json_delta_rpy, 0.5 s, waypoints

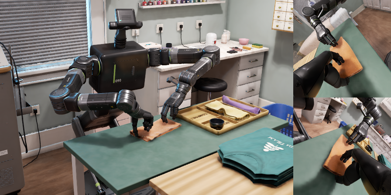R 492 -127 30, -2 7 -100, -27 96 7, 52, tips 15 13 124, 23 81 125, 6 80 125, -10 40 66, -21 39 60. L 439 70 29, 2 -7 -100, -27 96 -7, 52, tips 15 -13 124, 24 -81 125, 6 -80 125, -10 -40 66, -22 -39 60. Base. Camera 1764 -915 738, -79 51 -34, 54 84 1

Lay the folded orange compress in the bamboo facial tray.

{"right": {"position": {"x": 0.2, "y": 0.5, "z": -17.1}, "rotation": {"roll": 0.1, "pitch": -0.2, "yaw": 0.0}, "thumb": {"thumb_x": -0.3, "thumb_y": 0.7, "thumb_z": -0.1}, "index": {"index_x": 0.9, "index_y": -0.2, "index_z": 0.9}, "middle": {"middle_x": 0.0, "middle_y": -0.1, "middle_z": 0.0}, "ring": {"ring_x": 0.0, "ring_y": 0.1, "ring_z": 0.1}, "little": {"little_x": -0.2, "little_y": 0.0, "little_z": -0.2}}, "left": {"position": {"x": -1.3, "y": -0.7, "z": -16.9}, "rotation": {"roll": 0.0, "pitch": -0.1, "yaw": 0.0}, "grip": 0.55, "thumb": {"thumb_x": 0.0, "thumb_y": -0.3, "thumb_z": 0.0}, "index": {"index_x": 0.0, "index_y": 0.1, "index_z": 0.0}, "middle": {"middle_x": 0.0, "middle_y": 0.1, "middle_z": 0.0}, "ring": {"ring_x": 0.0, "ring_y": 0.6, "ring_z": 0.3}, "little": {"little_x": 1.0, "little_y": -0.1, "little_z": -0.1}}}
